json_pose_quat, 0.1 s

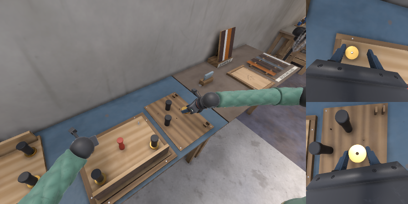R 715 -233 78, 55 14 -83, 25 -97 0, 51. L 812 375 86, 59 -2 -81, -3 -100 0, 65. Base. Camera 344 297 795, 55 -39 -74, -55 -83 3
{"right": {"position": [0.715, -0.233, 0.078], "rotation": [0.037, -0.948, -0.122, -0.293], "gripper": 0.051}, "left": {"position": [0.812, 0.375, 0.086], "rotation": [0.005, 0.950, -0.014, 0.311], "gripper": 0.065}, "base": [0.000, 0.000, 0.000]}

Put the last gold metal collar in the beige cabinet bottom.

{"right": {"position": [0.724, -0.188, 0.107], "rotation": [0.038, -0.947, -0.126, -0.293], "gripper": 0.042}, "left": {"position": [0.818, 0.349, 0.127], "rotation": [-0.008, 0.952, 0.024, 0.304]}}
